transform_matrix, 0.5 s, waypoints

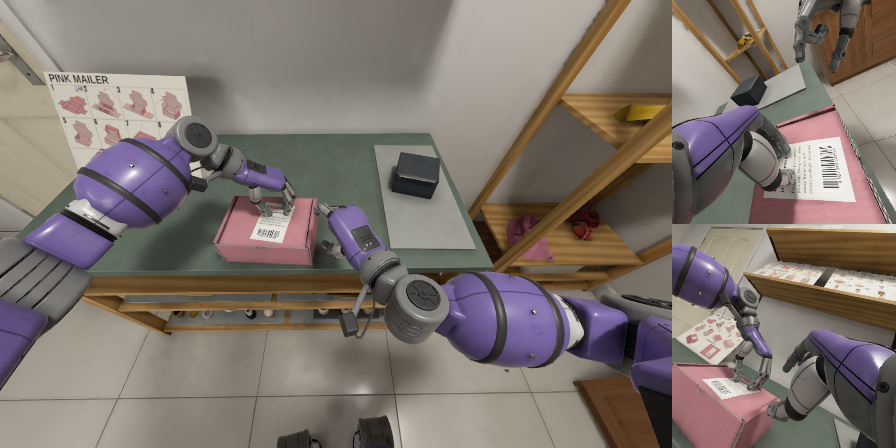R 449 -26 905, 64 39 -67, 68 13 72, 32, tips 15 15 125, 15 79 125, 6 43 74, -10 40 66. L 564 74 844, -6 -3 -100, -11 99 -3, 23, tips 13 -28 124, 21 -66 125, 4 -66 125, -12 -67 122. Base. Head -9 52. Camera 173 -12 1267, 61 -9 -78, -15 -99 0
right matrix: -0.365 0.679 0.637 0.449 0.913 0.128 0.386 -0.026 0.181 0.723 -0.667 0.905; gripper: 0.032; thumb: 0.015 0.015 0.125; index: 0.015 0.079 0.125; middle: 0.006 0.043 0.074; ring: -0.010 0.040 0.066
left matrix: -0.992 -0.111 -0.056 0.564 -0.110 0.993 -0.032 0.074 0.059 -0.026 -0.998 0.844; gripper: 0.023; thumb: 0.013 -0.028 0.124; index: 0.021 -0.066 0.125; middle: 0.004 -0.066 0.125; ring: -0.012 -0.067 0.122
base: 0.000 0.000 0.000
head: -0.149 0.902

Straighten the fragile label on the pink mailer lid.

right matrix: -0.440 0.689 0.576 0.453 0.898 0.333 0.288 -0.088 0.007 0.644 -0.765 0.914; middle: 0.006 0.044 0.074
left matrix: -0.991 -0.112 -0.067 0.557 -0.110 0.993 -0.028 0.077 0.070 -0.021 -0.997 0.838; gripper: 0.031; thumb: 0.015 -0.023 0.125; index: 0.021 -0.066 0.126; middle: 0.004 -0.068 0.127
